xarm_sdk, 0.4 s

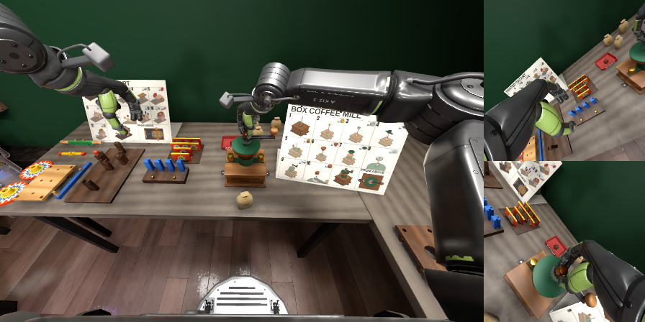R 551 -12 222, -1 0 -100, 93 37 -1, 17, tips 14 31 124, 24 62 125, 6 64 125, -10 40 63, -21 39 57. L 459 293 322, 0 0 -100, -100 2 0, 48, tips 15 -15 124, 24 -78 125, 7 -78 125, -10 -40 66, -21 -39 60. Base. Head 0 47. Camera 102 1 557, 69 0 -73, 0 -100 0
right.set_servo_cartesian([551.4, -12.1, 221.8, -179.5, 0.0, 111.8])
right.set_gripper_position(152)
right.move_thumb(14.4, 30.8, 123.7)
right.move_index(23.6, 62.4, 124.8)
right.move_middle(6.4, 63.6, 124.6)
right.move_ring(-10.0, 40.2, 63.1)
right.move_little(-20.9, 39.0, 56.8)
left.set_servo_cartesian([458.7, 292.6, 322.2, -179.8, 0.2, -91.0])
left.set_gripper_position(428)
left.move_thumb(15.4, -15.0, 124.1)
left.move_index(24.0, -78.2, 125.4)
left.move_middle(6.7, -78.3, 125.5)
left.move_ring(-9.5, -40.3, 66.0)
left.move_little(-21.5, -39.1, 59.6)
base.move(0.0, 0.0, 0.0)
head.move(0.2, 46.6)

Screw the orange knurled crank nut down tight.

right.set_servo_cartesian([553.5, -11.2, 222.6, -179.5, 0.1, 61.8])
right.set_gripper_position(19)
right.move_thumb(16.7, 44.5, 120.3)
right.move_index(22.4, 57.3, 123.8)
right.move_middle(5.4, 57.0, 122.5)
right.move_ring(-9.9, 40.3, 58.5)
right.move_little(-20.8, 39.5, 53.0)
left.set_servo_cartesian([459.5, 293.0, 321.4, -179.8, 0.2, -91.0])
left.set_gripper_position(427)
left.move_thumb(15.4, -14.7, 124.2)
left.move_index(24.0, -78.3, 125.4)
left.move_middle(6.6, -78.3, 125.5)
left.move_ring(-9.6, -40.4, 65.4)
left.move_little(-20.8, -38.7, 59.5)
base.move(0.1, 0.0, 0.0)
